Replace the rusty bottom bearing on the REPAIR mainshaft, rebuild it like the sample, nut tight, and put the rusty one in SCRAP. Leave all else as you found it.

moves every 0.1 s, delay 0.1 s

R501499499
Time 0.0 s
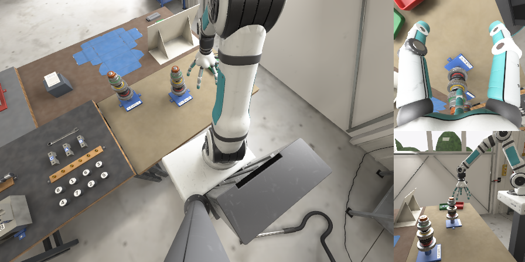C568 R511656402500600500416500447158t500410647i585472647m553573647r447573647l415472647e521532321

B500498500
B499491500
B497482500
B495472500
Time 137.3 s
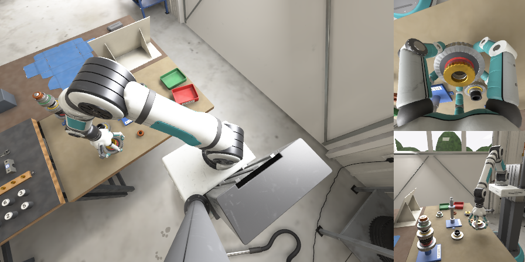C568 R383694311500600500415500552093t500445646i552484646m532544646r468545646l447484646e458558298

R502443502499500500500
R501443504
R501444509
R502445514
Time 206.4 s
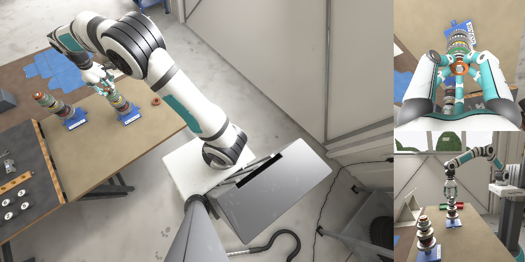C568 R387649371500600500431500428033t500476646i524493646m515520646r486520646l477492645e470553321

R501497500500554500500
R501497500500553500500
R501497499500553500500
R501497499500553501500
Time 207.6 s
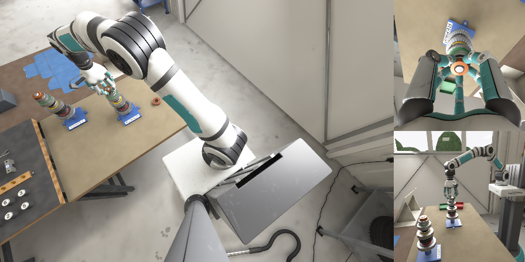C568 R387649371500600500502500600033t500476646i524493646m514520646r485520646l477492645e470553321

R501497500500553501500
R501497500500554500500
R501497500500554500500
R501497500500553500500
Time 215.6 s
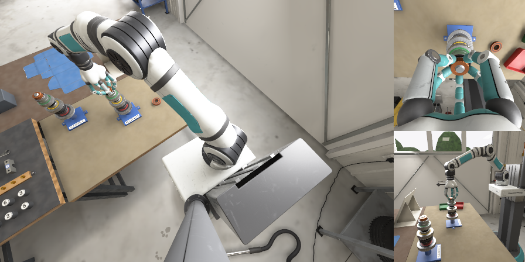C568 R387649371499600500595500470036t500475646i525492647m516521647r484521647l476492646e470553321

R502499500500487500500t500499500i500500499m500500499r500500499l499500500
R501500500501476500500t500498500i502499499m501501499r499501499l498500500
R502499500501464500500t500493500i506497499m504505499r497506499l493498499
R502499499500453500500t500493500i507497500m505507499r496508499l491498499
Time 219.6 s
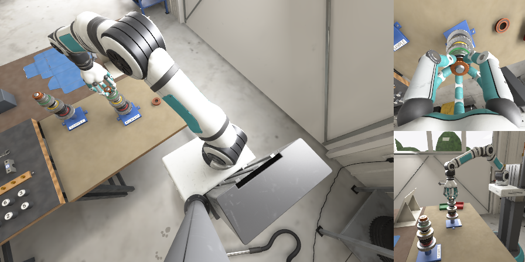C568 R387649371500600500572500431033t500476646i524493646m515520646r484520646l477492645e470554321

R502498500500533500500m479472477
R501497499500542500500r522473477
R502497499500546500500t500525485i464511474m478471475r523471475l532511477
R502497499500547501500t500528482i460512469m476468470r525468470l536512472
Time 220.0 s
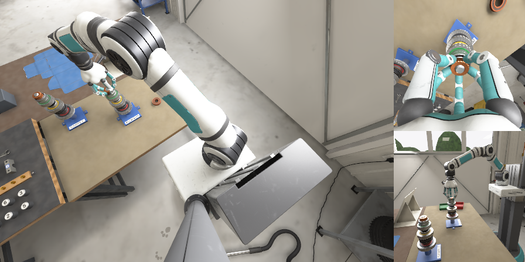C568 R387649371500600500526500403033t500476645i524493646m515520646r485519646l478492645e470554321

R502497499500547501500t500531478i457513463m474465465r527466465l539513467
R501497499500545500500t500532477i456513461m473464463r528465463l540514465
R501497499500536500500
R501497499500526500500
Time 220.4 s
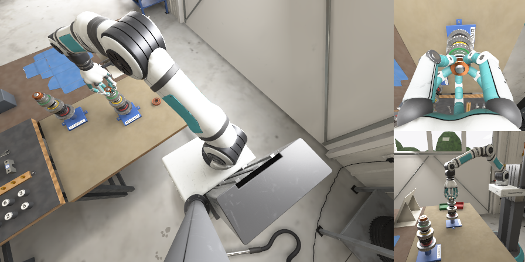C568 R387649371500600500460500408032t500477645i524493646m515520645r485519645l478493645e470553321

R501497499500519500500
R501497499500516501500
R501497499500519501500
R501497499500524500500
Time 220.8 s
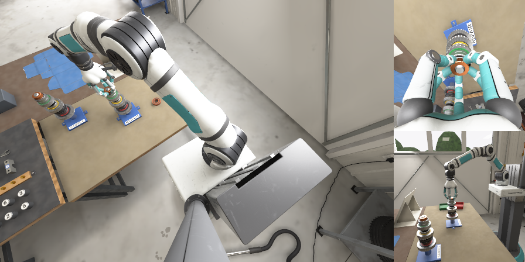C568 R387649371500600500435500424032t500477645i524493646m515520645r485519645l478493645e470554321

R501497499500526500500
R501497499500526501500
R501497499500526501500
R501497499500526500500
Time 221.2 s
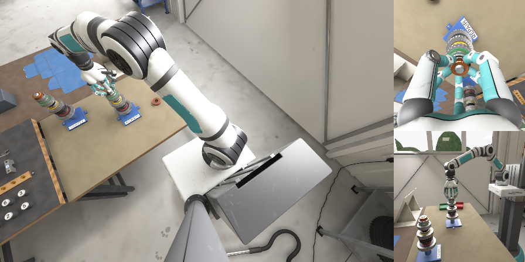C568 R387649371500600500411500454032t500477645i524493646m515520645r485519645l478493645e470554321

R501497499500526500500
R501497499500525500500m471465463l540511466
R501497498500520501500
R501497498500514501500m468467463r525464464l540508467
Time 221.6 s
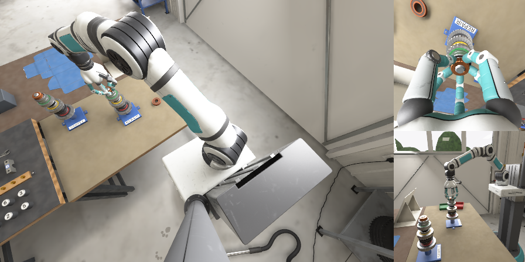C568 R387649371500600500401500489032t500477645i523491646m517518645r487520645l478495645e470554321

R500497498500508500500
hold
hold
R501497499501504501500
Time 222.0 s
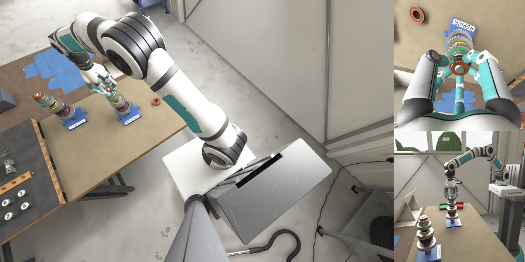C568 R387649371500600500400500498032t500477645i523491646m517519645r487520645l478494645e470554321

R501497499501507501500i456516461r525464464l540508467
R500497498500507500500
R500497498500507500500i457517461m467468462r523463464l541506467
R500497498500506501500
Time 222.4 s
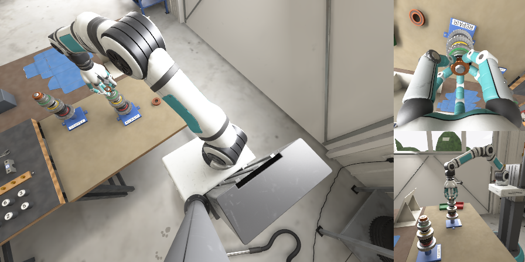C568 R387649371500600500400500505032t500476645i523490646m518518645r488521645l479495645e470554321

Ri457519461m465469462l541504467
hold
Ri458520461m465470462r522461464l542502466
hold
R500497499500504500500
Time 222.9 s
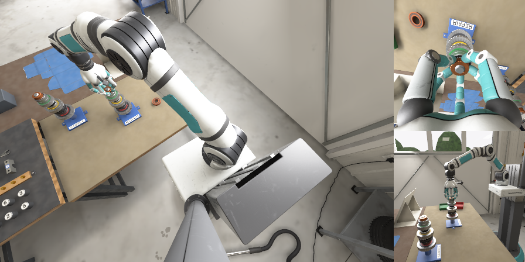C568 R387649371500600500400500508032t500476645i522490646m518517645r488521645l478495645e470554321

R500497499500507500500i458521460m464471462r521461464l543501466
R500497499500508501500
R501497499501508501500t501532477i460523461m464472463r520460464l544499466
hold
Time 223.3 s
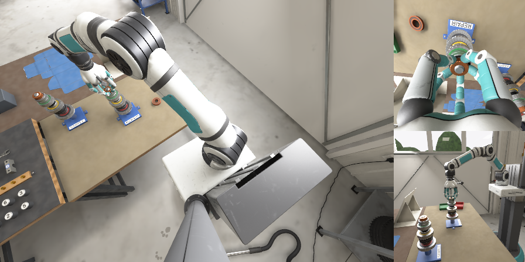C568 R387649371500600500401500516032t500476645i521489646m517517645r488521645l477496645e470554321

Rt501532477i461525462m463473463l545496465
hold
Rt501532477i462526462m462474463r519459464l545495465
Rt501526484i466521471m468475471r518466473l539499473
R501496500t500509496i488508494m489491494r506487494l514501494
Rt500499500i500499500m500500501r500499500l500502500
Rm500501500r499500500l500501500
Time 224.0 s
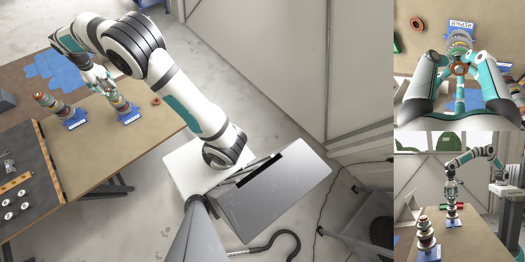C568 R387649371500600501401500517033t500476645i521489646m518516645r488522646l476495645e470553321

Rt500500499i500501499r499500499l500500499
R501498500t500500499i500501499m499501499l500500499
Rt500498499i502501499m500502499r499501499l499499499
Rt500493500i509500500m502508500r495506500l494497500
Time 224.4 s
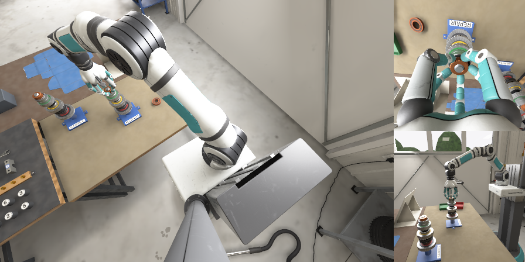C568 R387649371500600501402500519037t500473646i523487646m519518646r487523646l474495646e470553321

Rt500488500i514500499m504513500r491508500l489494500
Rt500486501i516499500m505514501r490510501l488493501
Rt500487501i513498501m506512501r491509501l488494501
Rt500493501r494507501
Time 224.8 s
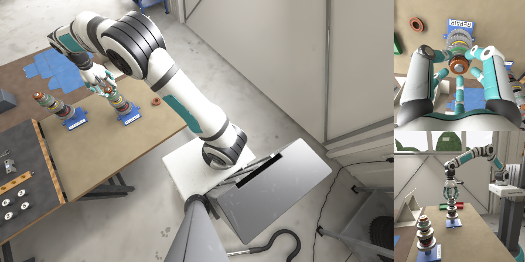C568 R387649371500600501402500519057t500462646i534487646m522528646r480530646l465490646e470553321

Rm503505500
Ri502500500r498502500
Rl499499500
hold
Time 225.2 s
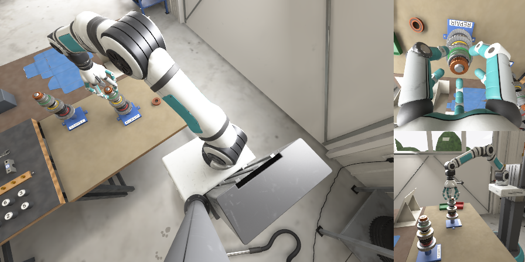C568 R387649371500600501402500519074t500455647i543486647m527536646r474536647l458486647e470553321

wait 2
R502498500
R502497500
R501495499
R501489499
R502482500
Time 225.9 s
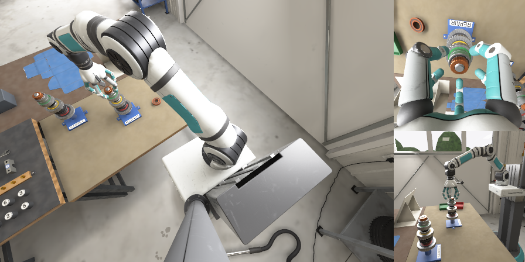C568 R387648371500600501402500519074t500455647i543486647m527536646r474536647l458486647e470553321

R506479502500501500500
R512480505500503500500
R523488510499505500500
R533495515499507500500
